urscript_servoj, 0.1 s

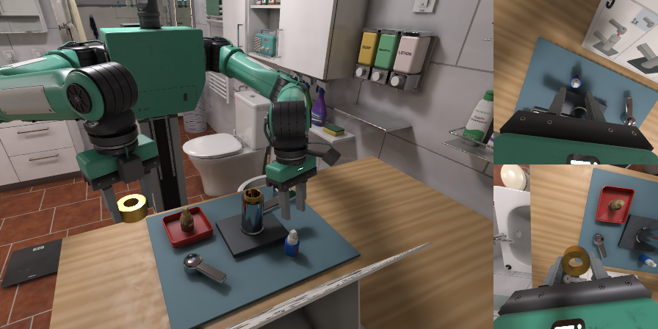R joints 91 30 -81 69 -93 99 -158, 731 -223 219, -1 0 -100, -28 96 0, 49. L joints 79 12 -69 55 -118 92 49, 795 97 134, 18 2 -98, 16 -99 0, 39. Torso joints 684. Base. Camera 1172 -239 531, -76 43 -49, 49 87 1
servoj([1.5832, 0.5248, -1.4063, 1.1965, -1.6239, 1.7337, -2.7568]) # right
rq_move(141) # right
servoj([1.3715, 0.2059, -1.1986, 0.9659, -2.0575, 1.5981, 0.8495]) # left
rq_move(165) # left
set_torso([0.684])
set_base([0.000, 0.000, 0.0000])

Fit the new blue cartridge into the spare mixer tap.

servoj([1.5834, 0.5242, -1.4063, 1.1956, -1.6239, 1.7339, -2.7572]) # right
rq_move(164) # right
servoj([1.3697, 0.2060, -1.2003, 0.9635, -2.0569, 1.5928, 0.8346]) # left
set_base([0.000, 0.000, -0.0004])
